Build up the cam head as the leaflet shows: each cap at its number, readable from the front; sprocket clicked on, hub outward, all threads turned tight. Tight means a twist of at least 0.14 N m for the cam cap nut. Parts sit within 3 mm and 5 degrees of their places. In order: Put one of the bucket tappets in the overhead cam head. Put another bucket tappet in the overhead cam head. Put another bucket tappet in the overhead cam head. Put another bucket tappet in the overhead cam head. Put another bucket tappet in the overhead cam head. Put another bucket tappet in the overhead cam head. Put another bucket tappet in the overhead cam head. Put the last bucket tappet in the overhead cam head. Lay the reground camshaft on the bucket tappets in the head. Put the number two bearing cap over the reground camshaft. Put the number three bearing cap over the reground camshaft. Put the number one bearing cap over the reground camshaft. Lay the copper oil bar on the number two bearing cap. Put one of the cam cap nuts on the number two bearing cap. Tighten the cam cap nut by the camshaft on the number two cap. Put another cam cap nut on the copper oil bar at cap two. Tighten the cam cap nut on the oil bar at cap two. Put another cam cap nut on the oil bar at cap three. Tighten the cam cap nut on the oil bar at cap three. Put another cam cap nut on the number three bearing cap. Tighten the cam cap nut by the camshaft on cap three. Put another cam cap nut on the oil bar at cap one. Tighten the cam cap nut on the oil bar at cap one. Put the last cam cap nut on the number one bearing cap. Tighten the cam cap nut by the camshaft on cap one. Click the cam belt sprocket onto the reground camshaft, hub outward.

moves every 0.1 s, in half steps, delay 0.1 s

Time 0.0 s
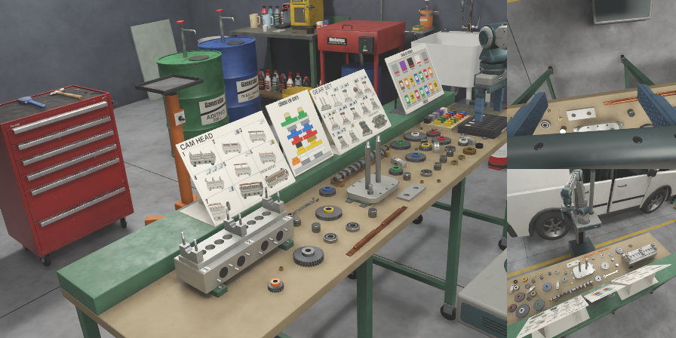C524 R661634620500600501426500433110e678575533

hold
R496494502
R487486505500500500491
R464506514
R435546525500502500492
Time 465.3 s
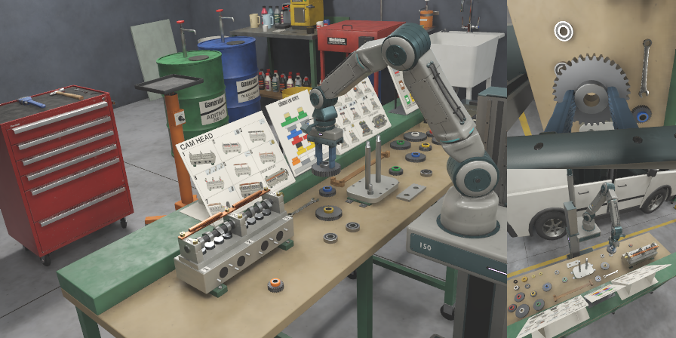C524 R542673639500600500428500569039e588569579

hold
hold
hold
hold
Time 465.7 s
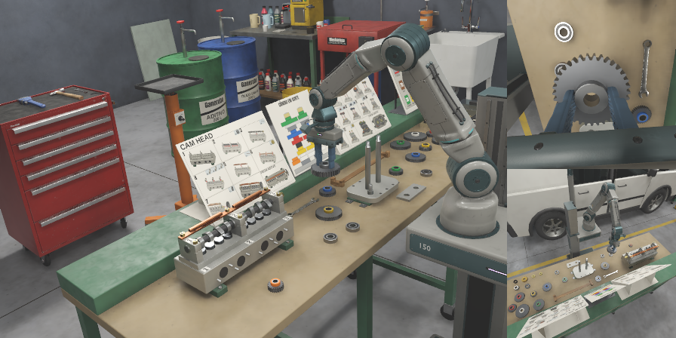C524 R542673639500600500428500569039e588569579

R490508501489500511500
R478518502475500523500
R464530502462500536500
R453536503453498547500
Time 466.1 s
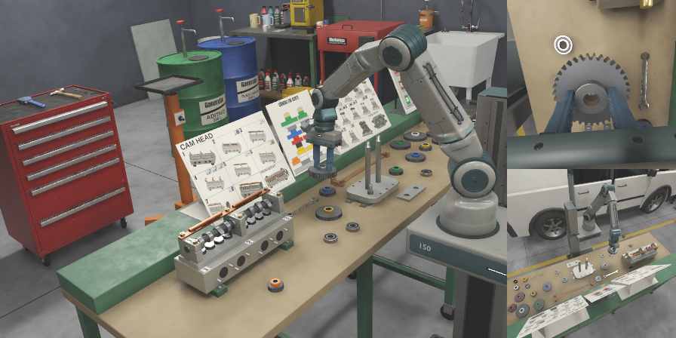C524 R537677638486598485428500569039e586571586

R451538503448500553500
R451536507448500553500
R451534507448500553500
R451532507448500553500
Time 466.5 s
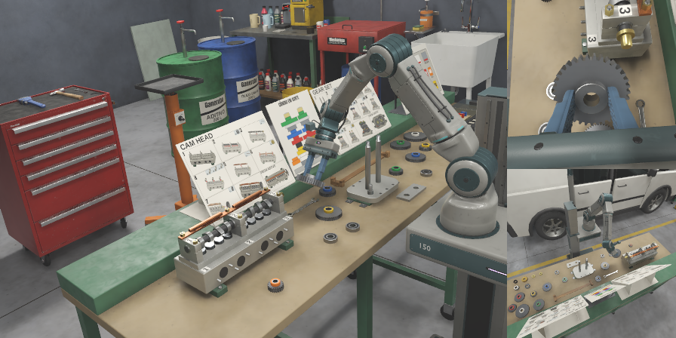C524 R527685639454575452428500569039e583582609

R455530509446500553500
R457528509446500553500
R459528512448502553500
R462526512450502551500
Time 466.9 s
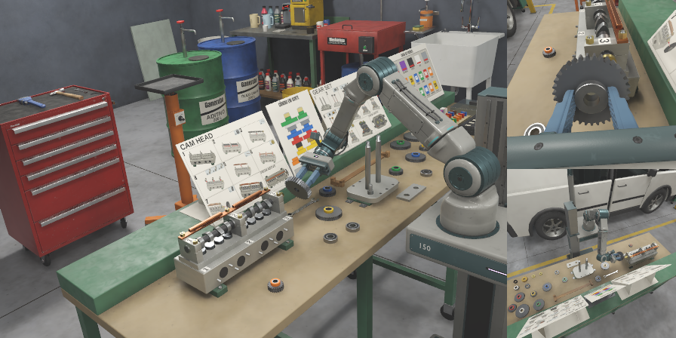C524 R518691641435532431428500569039e581604632

R471520509459502542500
R481514506471500531500
R492506503484500516500
R498502500
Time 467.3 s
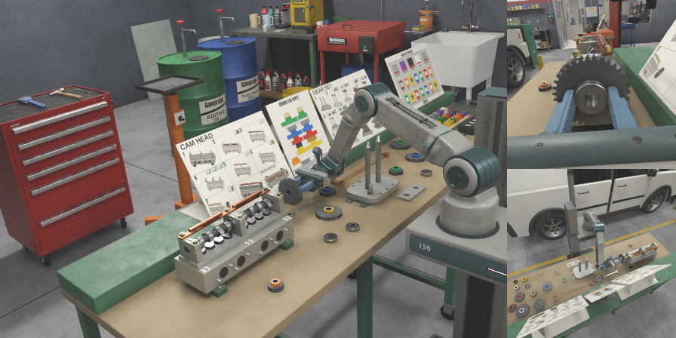C524 R513695642431501428428500569039e581622642

R500498500498500502500
R500498498
hold
R498496498
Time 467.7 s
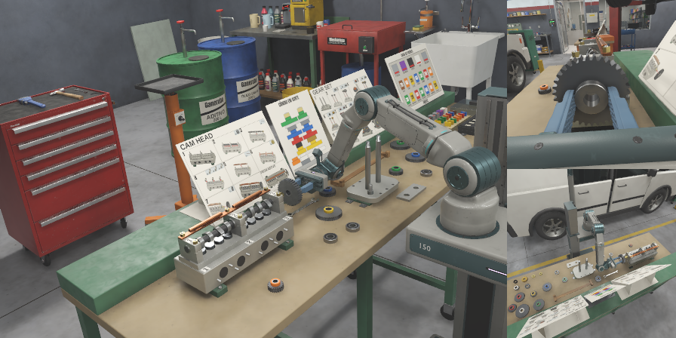C524 R513695642431500428428500569039e581623642

R487494487
R474492477
R472492477
R482494482
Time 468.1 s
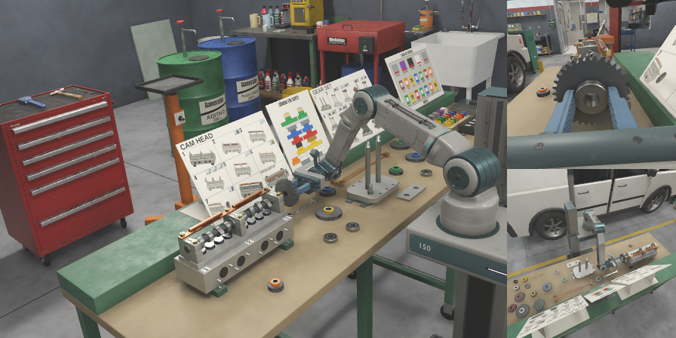C524 R509694639431501428428500569039e579622640

R487496487
R491498489
R495498493
hold
